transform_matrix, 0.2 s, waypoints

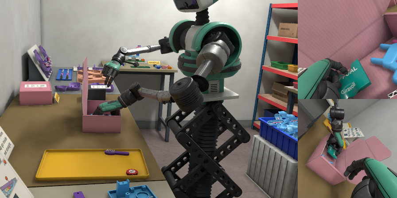R 447 -208 141, 39 26 -89, 15 93 34, 50, tips 15 14 124, 24 79 125, 7 80 126, -10 40 66, -21 39 59. L 488 79 17, 25 -3 -97, -97 6 -25, 33, tips 16 -16 107, 21 -85 126, 6 -44 74, -10 -40 65, -22 -40 59. Base. Camera 546 1434 495, -18 -95 -25, -98 17 6
right matrix: -0.908 0.155 0.389 0.447 0.268 0.929 0.255 -0.208 -0.322 0.336 -0.885 0.141; gripper: 0.050; thumb: 0.015 0.014 0.124; index: 0.024 0.079 0.125; middle: 0.007 0.080 0.126; ring: -0.010 0.040 0.066; little: -0.021 0.039 0.059
left matrix: -0.070 -0.965 0.251 0.488 -0.997 0.064 -0.029 0.079 0.012 -0.253 -0.967 0.017; gripper: 0.033; thumb: 0.016 -0.016 0.107; index: 0.021 -0.085 0.126; middle: 0.006 -0.044 0.074; ring: -0.010 -0.040 0.065; little: -0.022 -0.040 0.059
base: 0.000 0.000 0.000

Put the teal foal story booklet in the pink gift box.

right matrix: -0.913 0.154 0.378 0.446 0.262 0.931 0.253 -0.208 -0.313 0.330 -0.891 0.140; gripper: 0.051; index: 0.024 0.080 0.125; ring: -0.010 0.040 0.067
left matrix: -0.071 -0.966 0.250 0.487 -0.997 0.066 -0.029 0.080 0.012 -0.251 -0.968 0.011; gripper: 0.031; thumb: 0.016 -0.017 0.107; index: 0.021 -0.082 0.127; middle: 0.006 -0.044 0.073; ring: -0.010 -0.041 0.064; little: -0.022 -0.040 0.058
base: 0.000 -0.001 0.001
